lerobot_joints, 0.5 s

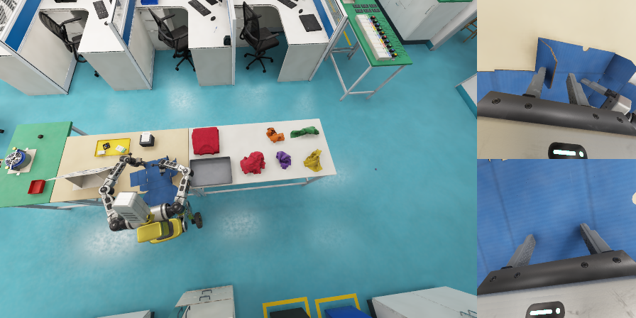R joints 86 28 -101 82 -75 57 -42, 496 -37 18, 0 42 -91, 100 0 0, 84. L joints 90 20 -99 52 -66 72 -152, 591 95 72, 2 -36 -93, 0 -93 36, 40. Torso joints 346. Base. Camera -150 -611 1682, 32 -13 -94, -28 -96 4
{"right_j1.pos": 85.6, "right_j2.pos": 27.6, "right_j3.pos": -101.3, "right_j4.pos": 82.2, "right_j5.pos": -75.4, "right_j6.pos": 56.7, "right_j7.pos": -41.6, "right_grip.pos": 76, "left_j1.pos": 90.4, "left_j2.pos": 19.9, "left_j3.pos": -99.4, "left_j4.pos": 52.2, "left_j5.pos": -65.7, "left_j6.pos": 71.6, "left_j7.pos": -152.2, "left_grip.pos": 36, "t1.pos": 345.8, "forward.pos": 0.0, "left.pos": 0.0, "turn_left.pos": 0.0}

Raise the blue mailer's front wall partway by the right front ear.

{"right_j1.pos": 84.4, "right_j2.pos": 26.9, "right_j3.pos": -102.0, "right_j4.pos": 81.2, "right_j5.pos": -76.1, "right_j6.pos": 55.9, "right_j7.pos": -42.0, "right_grip.pos": 76, "left_j1.pos": 92.6, "left_j2.pos": 12.1, "left_j3.pos": -107.0, "left_j4.pos": 46.0, "left_j5.pos": -75.1, "left_j6.pos": 73.6, "left_j7.pos": -148.3, "left_grip.pos": 36, "t1.pos": 344.9, "forward.pos": 0.0, "left.pos": 0.0, "turn_left.pos": 0.0}
